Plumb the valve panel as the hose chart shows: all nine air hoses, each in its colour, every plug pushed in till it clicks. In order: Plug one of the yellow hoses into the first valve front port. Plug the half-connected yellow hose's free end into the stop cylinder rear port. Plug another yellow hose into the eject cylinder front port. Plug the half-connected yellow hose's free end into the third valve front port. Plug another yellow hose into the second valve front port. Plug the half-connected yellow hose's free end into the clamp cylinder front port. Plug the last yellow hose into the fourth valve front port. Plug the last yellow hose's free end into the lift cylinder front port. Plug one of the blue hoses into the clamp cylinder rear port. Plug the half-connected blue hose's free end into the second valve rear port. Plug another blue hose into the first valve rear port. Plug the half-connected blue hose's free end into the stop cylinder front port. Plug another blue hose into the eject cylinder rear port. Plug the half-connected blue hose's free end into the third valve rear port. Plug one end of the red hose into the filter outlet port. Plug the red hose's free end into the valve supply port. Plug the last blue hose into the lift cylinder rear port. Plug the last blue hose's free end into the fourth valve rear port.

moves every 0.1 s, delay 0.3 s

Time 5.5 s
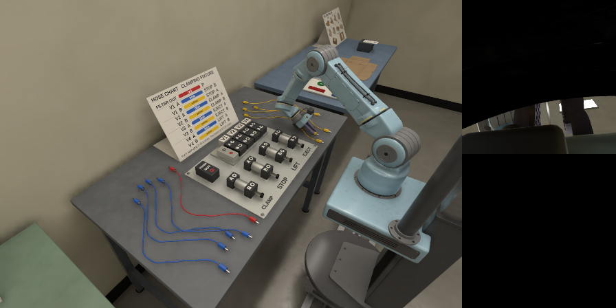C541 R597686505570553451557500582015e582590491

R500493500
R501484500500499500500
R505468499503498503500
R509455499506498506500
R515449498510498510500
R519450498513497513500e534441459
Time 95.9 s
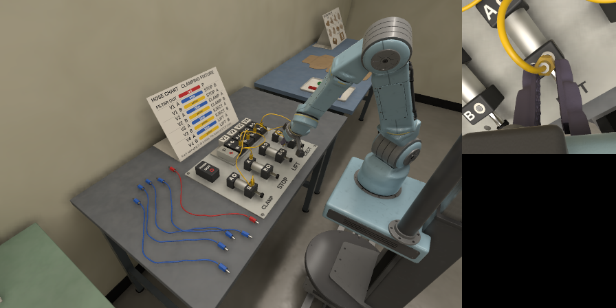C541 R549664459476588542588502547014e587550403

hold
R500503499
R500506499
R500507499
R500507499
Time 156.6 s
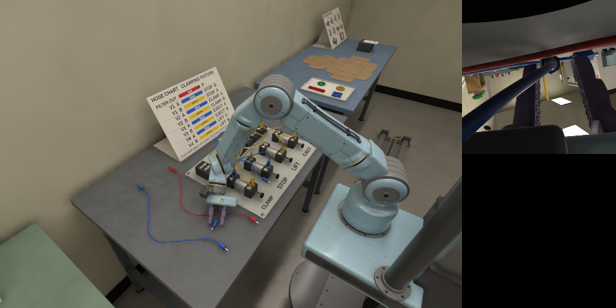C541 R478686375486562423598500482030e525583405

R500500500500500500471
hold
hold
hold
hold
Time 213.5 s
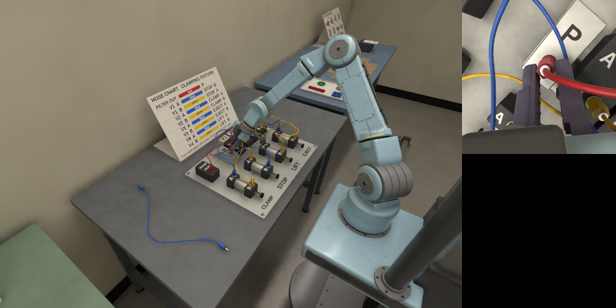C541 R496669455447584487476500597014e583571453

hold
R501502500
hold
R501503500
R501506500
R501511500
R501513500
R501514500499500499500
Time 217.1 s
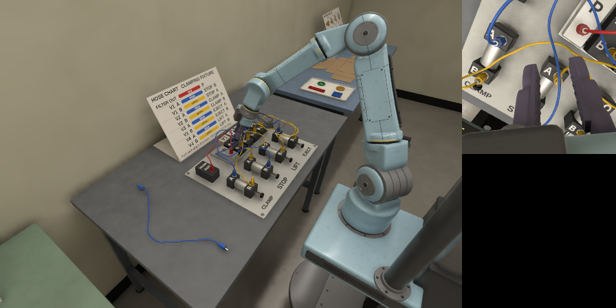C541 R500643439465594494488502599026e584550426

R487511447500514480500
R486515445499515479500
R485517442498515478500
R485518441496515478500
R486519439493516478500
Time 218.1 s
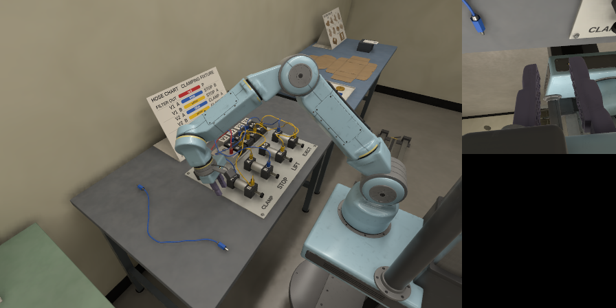C541 R486656379540590483542498591026e535571406

R494523476493507493500
R497517490
R499508498
hold
hold
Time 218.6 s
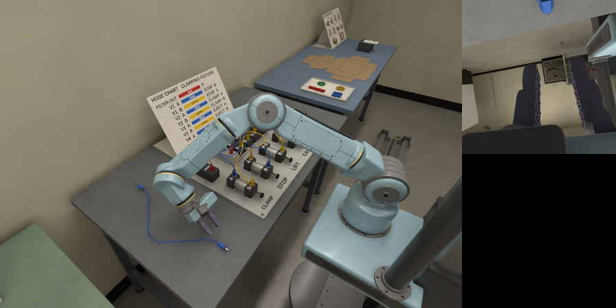C541 R481670354557571459559499581026e518593401

hold
R503505500498501497500
R506511500496502494500
R510519499493501491500
R513523498492501490500
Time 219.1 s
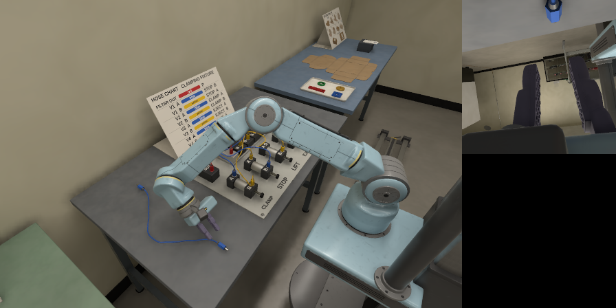C541 R480672354557571458560500580026e518595401

R510523498493500492500
R507519498495500494500
R504513499
R502508500499500499500
R501504500
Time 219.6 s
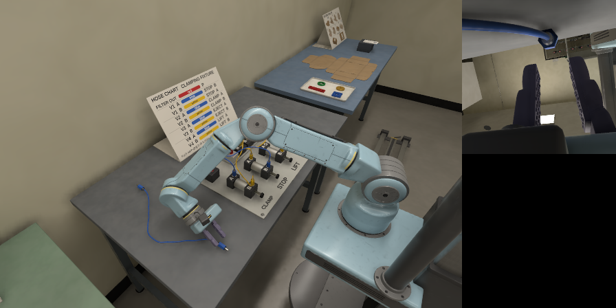C541 R485681353564558450561500579026e514606405

hold
hold
R500500500500500500475
hold
hold
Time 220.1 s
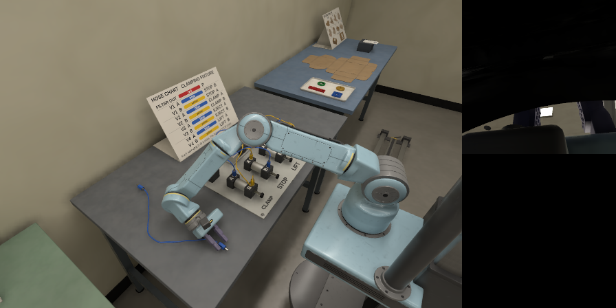C541 R487686353567553448561500579026e513610406

hold
hold
hold
hold
hold
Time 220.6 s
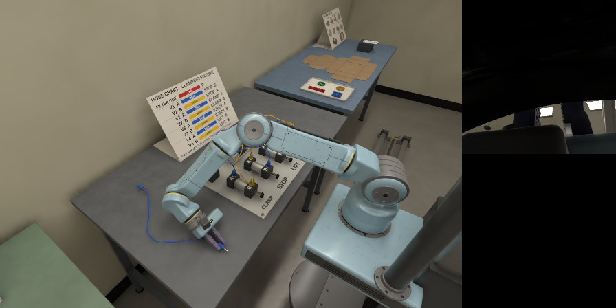C541 R487686353567553448561500579015e513610406

R500496500
R500491500
R501482502
R502472504501500501500
R503459506501499502500e514469506
R505451508502499503500e518464507
R507444513502499504500
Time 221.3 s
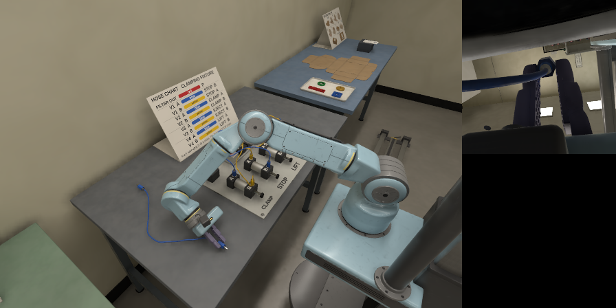C541 R487682353567553448561500579014e514607406

R510441515502498504500
R511439517503497505500
R511439517504496507500
R512438516505495509500
R513440513506493511500
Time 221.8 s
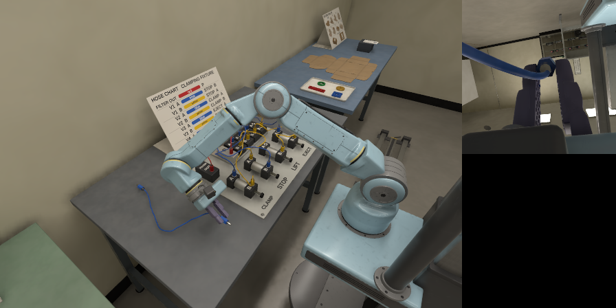C541 R490655359564559451560502580014e525586409

R513440510507492513500
R513439508508490515500e539463488
R513440505508489518500e541465486
R513443502508488519500
R514455500508489516500
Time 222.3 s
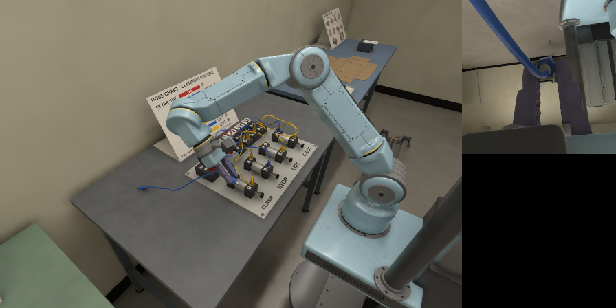C541 R497621367555575464551504586014e545562406

R513471500506491512500
R512490506503494507500
R513505514500497503500
R513522526498500500500
R513532536497501498500
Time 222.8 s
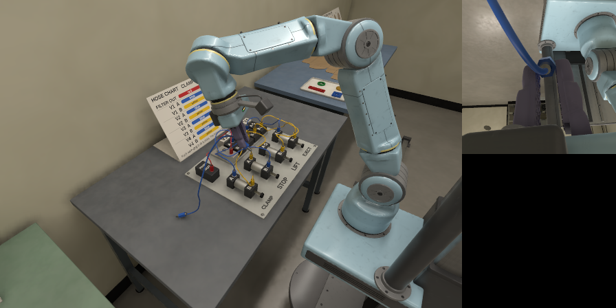C541 R503596368535592484533504594014e566546397

R514535546498500501500
R514533552500499505500
R515531556502498510500
R515531557504497513500
R515529556506497515500
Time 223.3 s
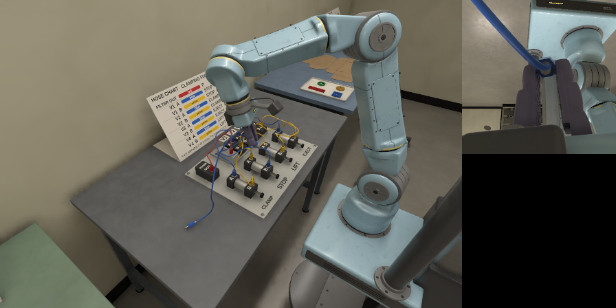C541 R511606384532593483529507595014e575543400

R515529557507497517500
R515528558507497517500e522496502
R515527557506497517500
R515528558506496518500
R514528557506496518500
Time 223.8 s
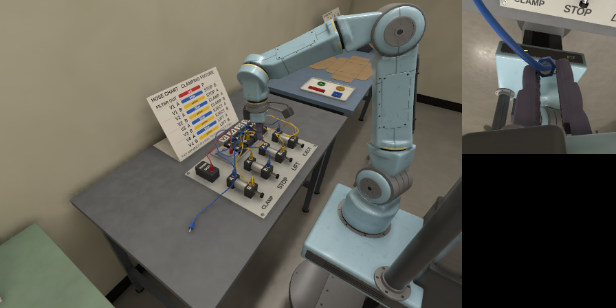C541 R519624415509599491523507597014e588540401

R514529556505496517500
R514531554505496517500
R513534551505497517500
R511537545504497517500
R508538535503498514500
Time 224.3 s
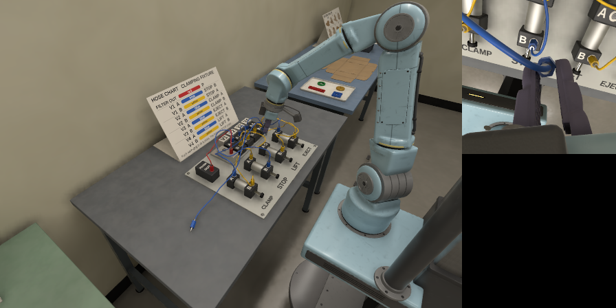C541 R527637443480598500515503599014e595541410

R505537526502499511500
R502531515501500508500
R501525509501500506500
R500517503501500504500
R499511501
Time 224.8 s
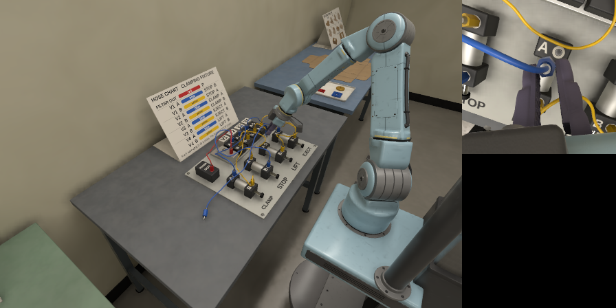C541 R533657466454588505510499600014e607554438

hold
hold
hold
hold
hold
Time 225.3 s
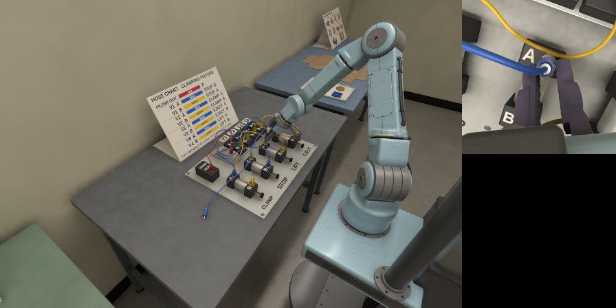C541 R533667470447584506510499599014e610561447

hold
hold
hold
hold
R500503500
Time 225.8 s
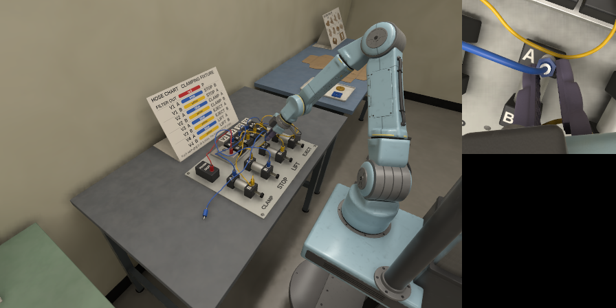C541 R533667470447584506510499599014e609561447

R501505500
R501507500
R500507499
R500506500
R500505500
hold
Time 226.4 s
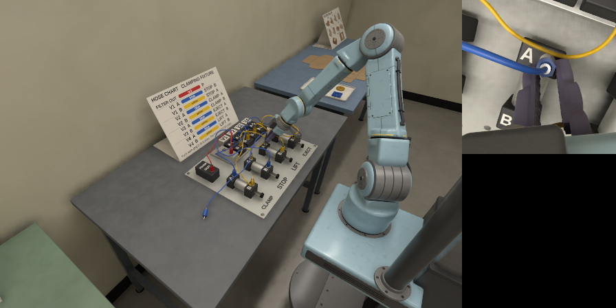C541 R534670470447584506510499599014e609562448

R500503500
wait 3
R500507500
R500511500
R500513500
R500515500
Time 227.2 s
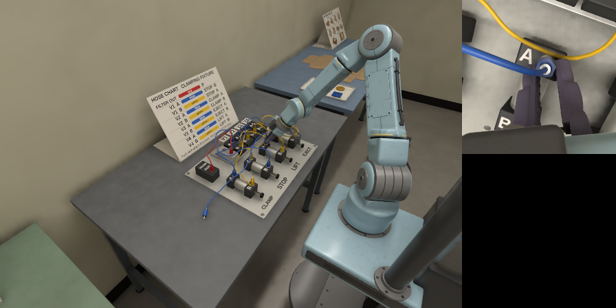C541 R534671470447584507510498599014e609563449

R500513500
R501509500
R501505500
R501502500
R500501500
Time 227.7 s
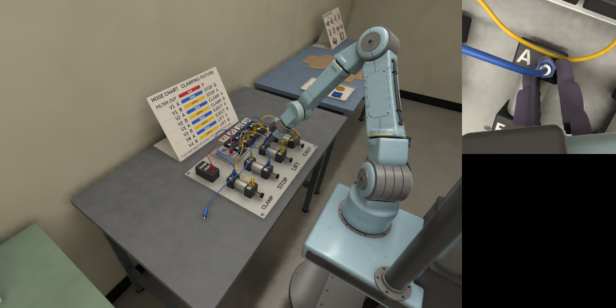C541 R534673470446584507510498599015e608565452

hold
hold
hold
R500501499500501500511
R500501498
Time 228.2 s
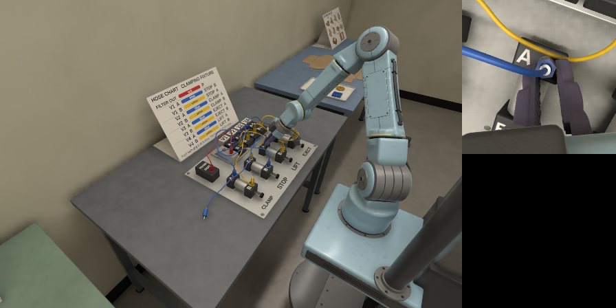C541 R534673470447584506510499599015e608565451

R499500498
hold
R500500500
hold
hold
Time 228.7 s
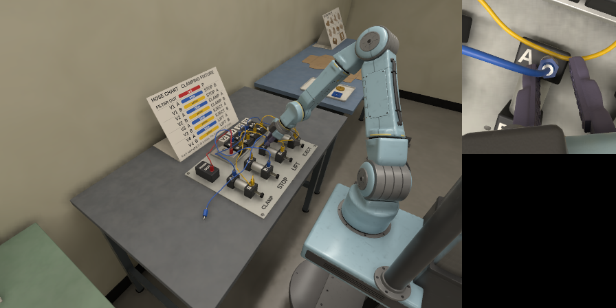C541 R533673469447584507511499599026e608565451

hold
hold
R503494499
R507486498
R514472497
R517459497500501499500
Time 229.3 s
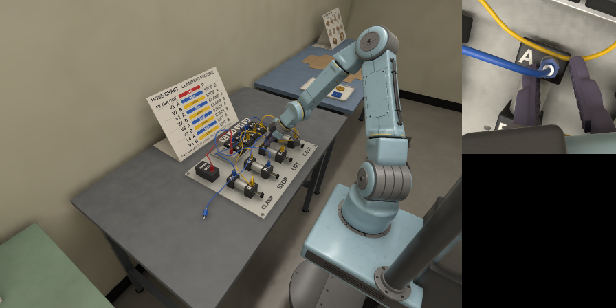C541 R533673469447584507511499599026e607565451

R511450493499503496500
R501448489497505493500
R489458482494508490500e477471452
R482471476492511486500e465479459
R476482472491513484500e463488472
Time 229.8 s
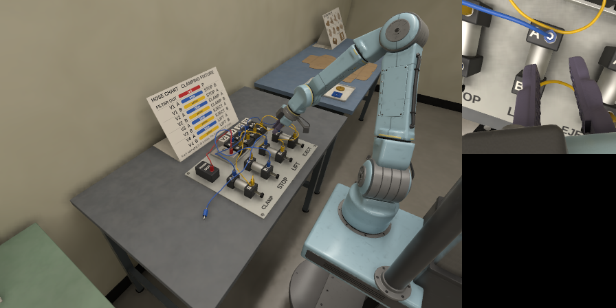C541 R539653467450586508514499599026e615553436

R475490470490513485500e467496486
R474496469490513485500e468501496
R470499467490514485500
R468501466491514485500
R465503464491515484500
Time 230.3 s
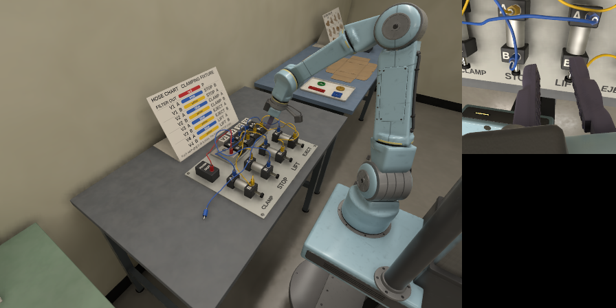C541 R529641453475597501536509593026e600543417

R462505462492516484500
R458507460493518484500
R455510458493519484500
R453512456490520484500
R453513456487520484500
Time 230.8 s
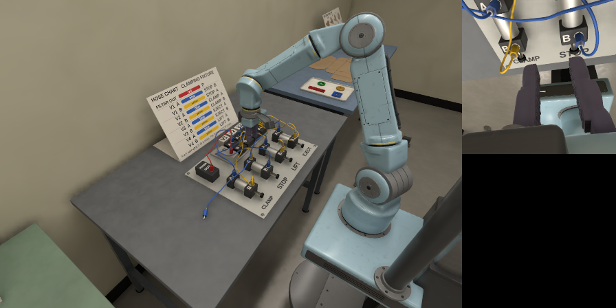C541 R510642433503599487564508577026e579548419

R455515457485519487500e451540510
R454517456483519489500
R456521458481519491500
R458526460480517493500
R467534469483513496500
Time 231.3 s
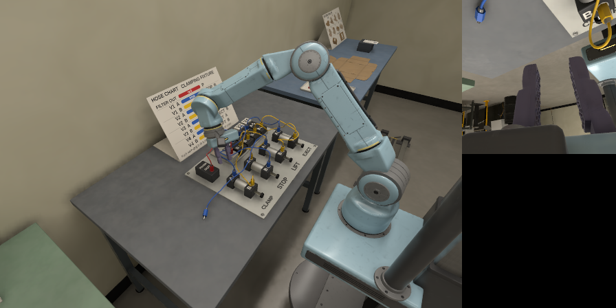C541 R487648411521591465586500551026e550566423

R476541479488509498500
R487537489493506500500
R495527497
R500513501
R500505501
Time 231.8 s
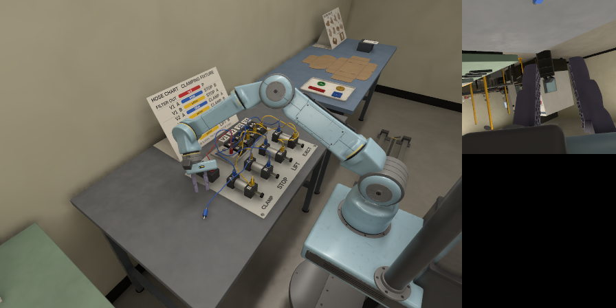C541 R467667391518572433597498525026e531590426

hold
hold
R501504497496499499509
R503509494492498498500
R505517491489497498500
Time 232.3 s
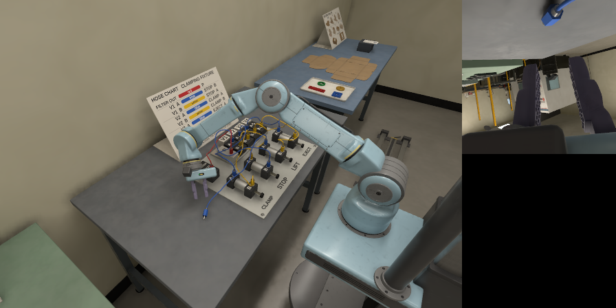C541 R466672391516571432597500523026e528595427

R506522488487497497500
R505523490489497497500e494532510
R503520493493498498500e497525508
R503514496496500499500
R501509498
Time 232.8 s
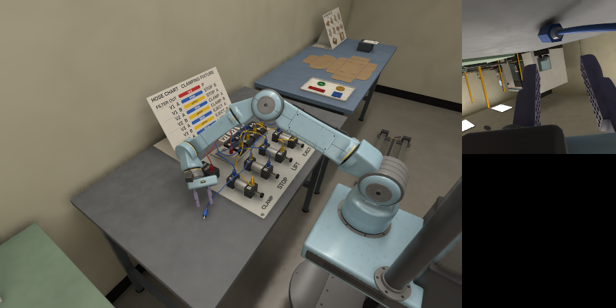C541 R468680387522557421596500527035e526605431

R501504500
hold
R500500500
hold
R500500500500500500465
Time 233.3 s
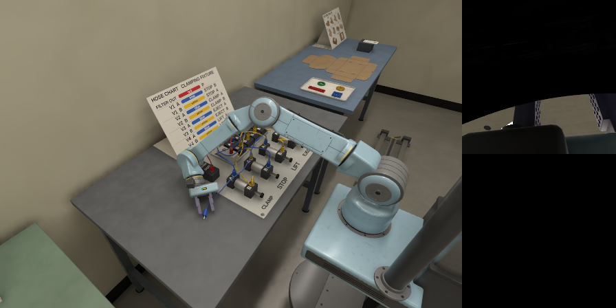C541 R469686385524553418596500528035e525613433

hold
hold
hold
hold
hold
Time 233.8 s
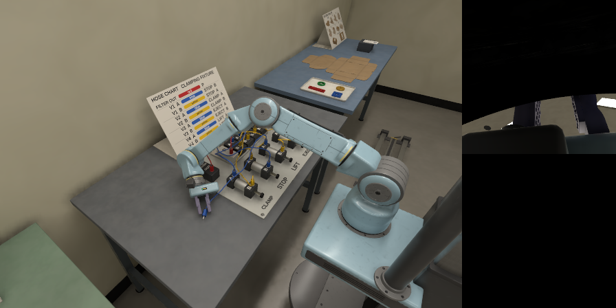C541 R469686385523553418596500528019e525613433

hold
hold
R500494499
R500484500500499500500
R500469501
R501455502501498500500
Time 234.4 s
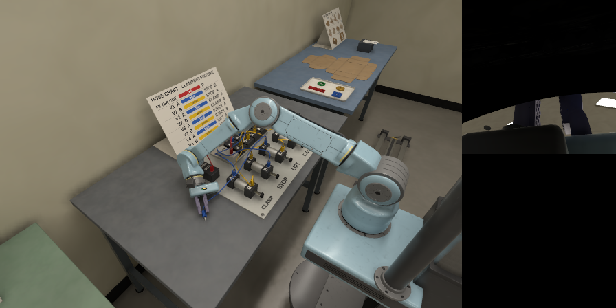C541 R469686385524553418596500528014e525612433

R504445506504495501500
R506442512507493502500
R510446521511490504500
R514451529515487507500
R517459535518485509500
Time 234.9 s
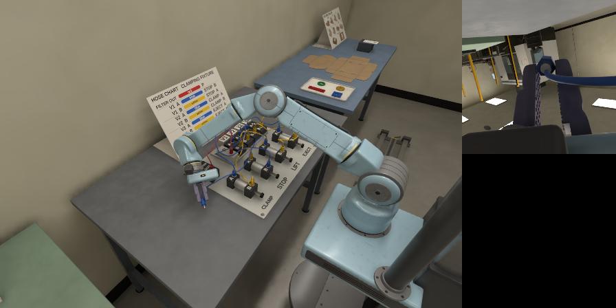C541 R470667387526555421595500532014e528599431

R518466539519484510500e522466493
R517471541519483511500
R517473542518482512500
R518474543517482514500
R519476545515481514500
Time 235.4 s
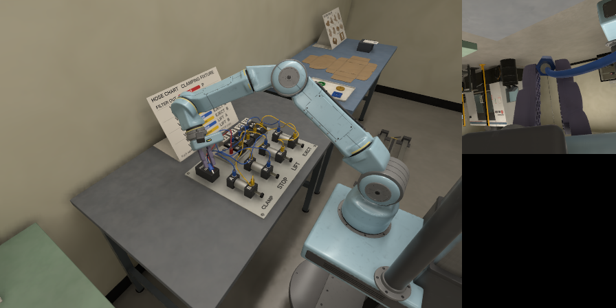C541 R478642402532578447585501553014e539578426

R521478547513479513500
R522481550511477513500
R524486552507476511500e535484509
R526490555505475509500e534490514
R528493557503474507500e532493515
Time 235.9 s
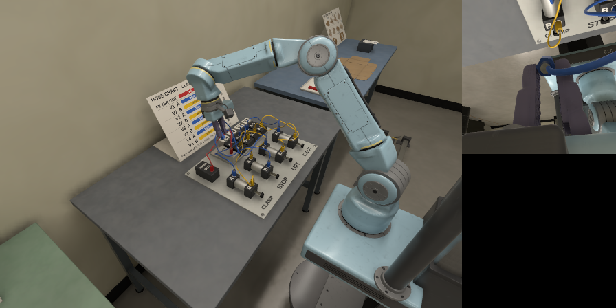C541 R488628426522596483560500580014e556561423

R528496555502474506500e529496516
R527500555502473507500e528500518
R526503555501473508500e529503521
R524506553500475510500e530507525
R521510551499476512500
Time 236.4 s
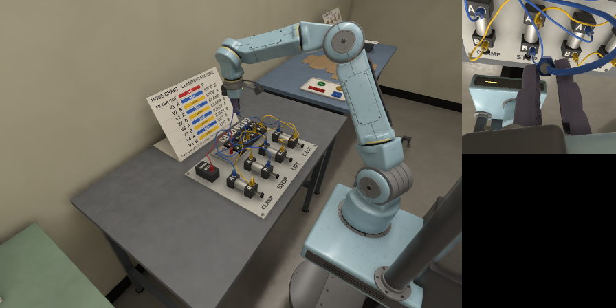C541 R502623456508600499517500599014e573556430

R518513549497477514500
R516515546496477516500
R515519545494478516500
R514522542493480516500
R512529538492481515500
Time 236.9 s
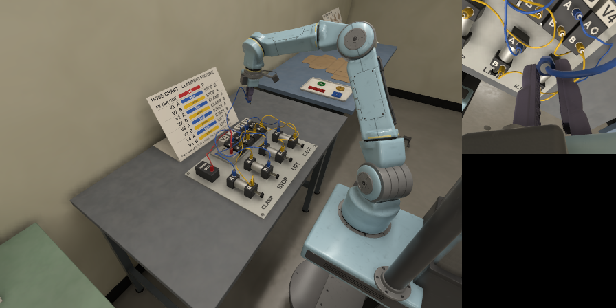C541 R514627484488599497470499595014e589561444

R512536534492483513500
R509546527493486510500e508553533
R506551518494490507500e504549527
R504550509496494504500e503539519
R501543503
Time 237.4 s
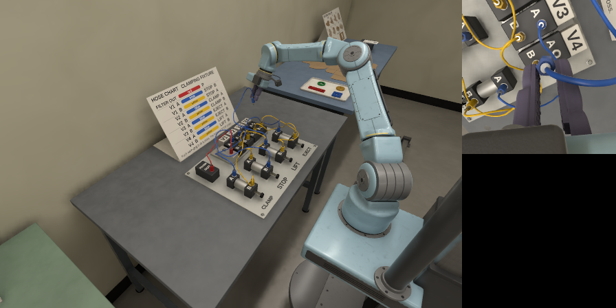C541 R521638505466592478440497580014e601583465

R500531500
R500517500
R500506500
R500502500
hold
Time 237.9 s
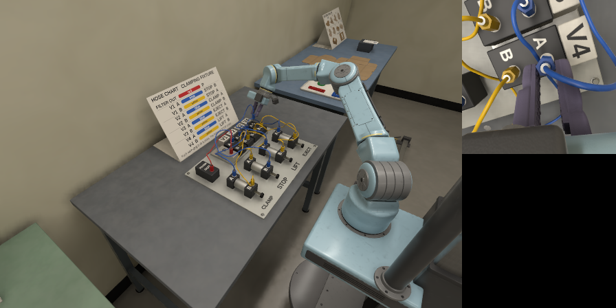C541 R524665512462586467430496572014e602602475

hold
hold
R501501500499500501500
R502504501
R502507501
R500507500
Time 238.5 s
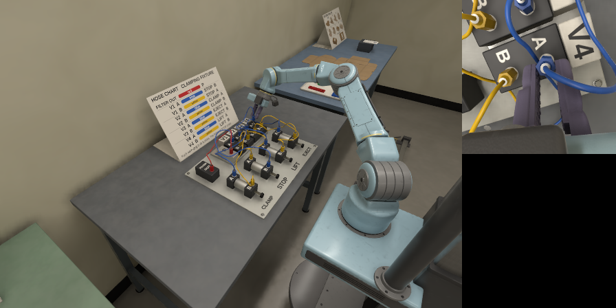C541 R524666512462586467430496572014e602603475

R500506500
R500505500
hold
hold
hold
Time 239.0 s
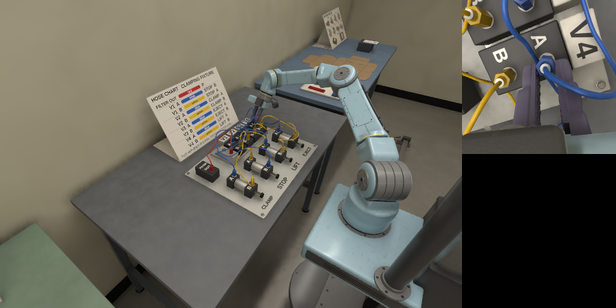C541 R524669512461586466430496572014e603605476

R500507500
R500511500
R500514501
R501514500
R501514500
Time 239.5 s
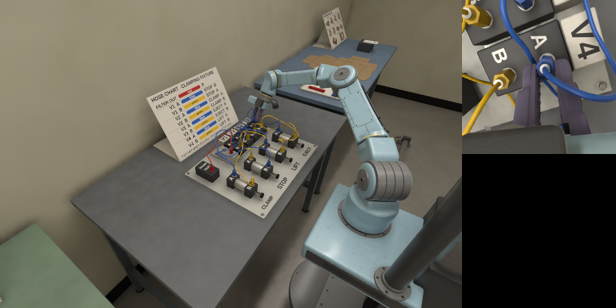C541 R524670512460585466430496572013e603605476

R500511500
R501505500
R501502500500500498500
R501501500
hold
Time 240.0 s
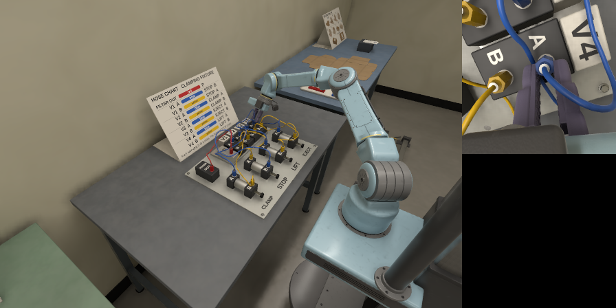C541 R524672512460585466431496572013e603607476

hold
R501501499500500499513
R502500498
hold
R501500500
hold
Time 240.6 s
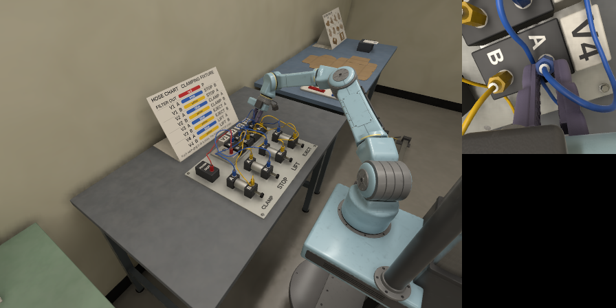C541 R524672512461586466431496572013e603606476

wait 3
R503493502
R506485505
R510473508
R512464509
R511456507
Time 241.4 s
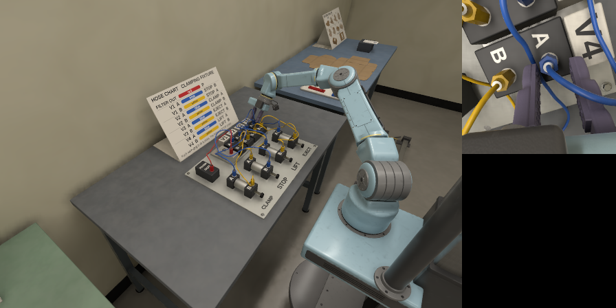C541 R525671512461586466430497572026e603605476

R507452504
R505452498e502480491
R506454492
R509458486
R509462481
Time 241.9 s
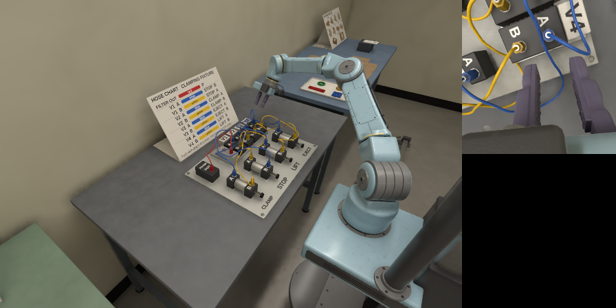C541 R530651516461586466431497572026e604595472

R508471484
R506482489
R502492495
hold
hold
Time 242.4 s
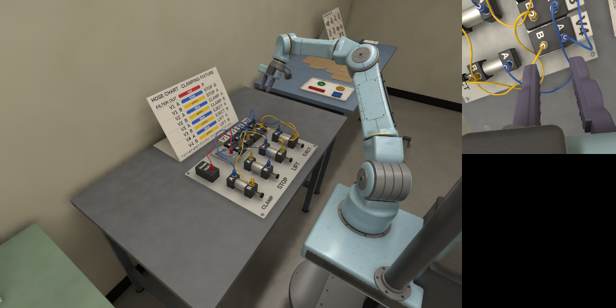C541 R535629508461586467430496572026e609582465

hold
hold
R500500500
hold
hold
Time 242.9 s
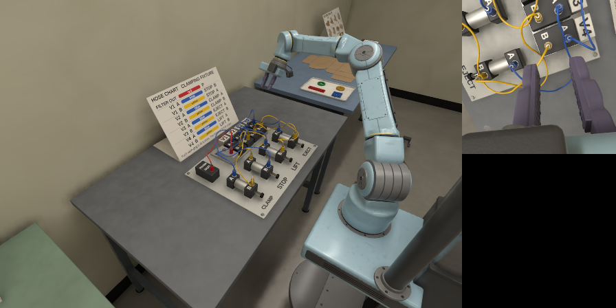C541 R535627507461586466430497572026e610581464

hold
hold
hold
hold
hold
